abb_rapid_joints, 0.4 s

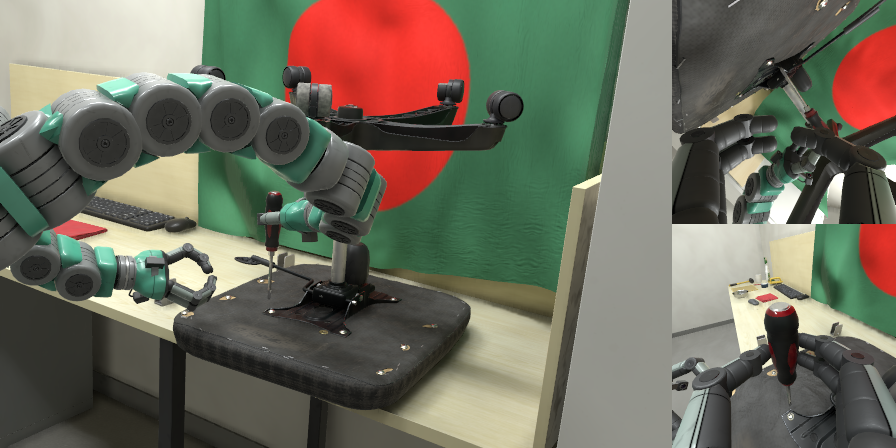R joints 32 18 3 17 -108 -28 150, 786 -335 257, 53 80 -27, 83 -56 -1, 25, tips 0 -21 144, 12 21 146, -12 21 145. L joints -30 16 -12 30 5 -24 -114, 682 -266 157, 75 -65 -13, 57 53 63, 12, tips 0 15 129, 12 -14 130, -12 -14 130. Camera -406 -931 591, 90 36 -25, 39 -92 7
T_ROB_R: MoveAbsJ [31.8,18.3,2.9,16.6,-107.9,-27.5,150.3], vmax, fine, tool0;
T_ROB_R: g_MoveTo 24.9;
T_ROB_R: Set_thumb [0.0,-21.1,144.4];
T_ROB_R: Set_index [11.5,21.2,145.8];
T_ROB_R: Set_middle [-11.5,20.6,145.5];
T_ROB_L: MoveAbsJ [-29.8,15.8,-12.1,30.3,5.0,-24.1,-113.7], vmax, fine, tool0;
T_ROB_L: g_MoveTo 12.3;
T_ROB_L: Set_thumb [0.0,15.3,129.2];
T_ROB_L: Set_index [11.5,-14.3,130.2];
T_ROB_L: Set_middle [-11.5,-13.9,130.3];

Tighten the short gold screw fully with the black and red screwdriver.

T_ROB_R: MoveAbsJ [41.7,21.5,-4.3,11.7,-105.7,-31.3,157.3], vmax, fine, tool0;
T_ROB_R: g_MoveTo 10.3;
T_ROB_R: Set_thumb [0.0,6.7,131.4];
T_ROB_R: Set_index [11.5,-2.4,135.9];
T_ROB_R: Set_middle [-11.5,0.5,137.5];
T_ROB_L: MoveAbsJ [-29.8,15.8,-12.1,30.3,5.2,-24.1,-113.7], vmax, fine, tool0;
T_ROB_L: g_MoveTo 12.4;
T_ROB_L: Set_thumb [0.0,15.4,129.2];
T_ROB_L: Set_index [11.5,-14.4,130.2];
T_ROB_L: Set_middle [-11.5,-13.9,130.2];
